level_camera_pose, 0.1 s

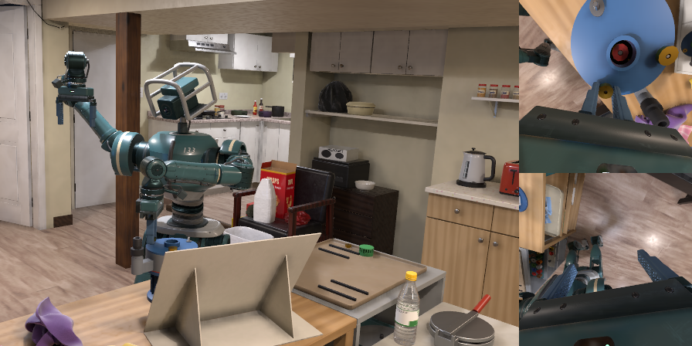R -627 185 1812, 0 100 0, -98 0 20, 110. L -292 477 1467, -1 100 0, 0 0 -100, 24. Base. Camera 652, 1 18 98, 100 -5 0
R343546703500600500402500520110 L427619617499600500500500400024 B500500500

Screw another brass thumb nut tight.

L427619617499600500484500401014
